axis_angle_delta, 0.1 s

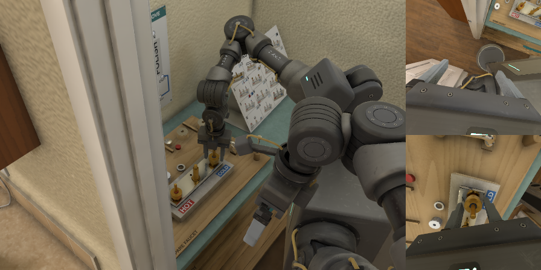R 391 -303 90, 1 0 -100, -100 1 -1, 46. L 196 244 553, 21 2 -98, -36 -93 -10, 110. Base. Camera 217 658 1129, 16 -70 -69, -98 -21 0

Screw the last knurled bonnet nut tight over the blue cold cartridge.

right position: 0.0 0.0 0.0; rotation: 0.00 0.00 1.00 29.8
left position: 0.0 0.0 0.0
base: 0.0 0.0 0.0
